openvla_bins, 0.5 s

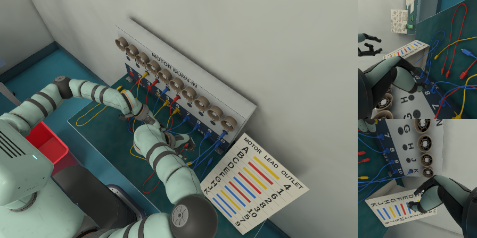R 35 123 807, 39 72 57, 68 -64 35, 12, tips 13 22 104, 13 57 105, 6 36 62. L -70 32 969, 43 8 90, -59 -73 35, 12, tips 13 -22 105, 13 -57 105, 5 -37 62. Base. Camera 1075, 4 -45 -89

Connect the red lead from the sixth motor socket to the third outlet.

128 128 128 128 128 128 40 128 128 128 128 128 128 128 128 128 133 155 202 128 128 128 39 128 128 128 128 128 128 128 128 128 128 128 128
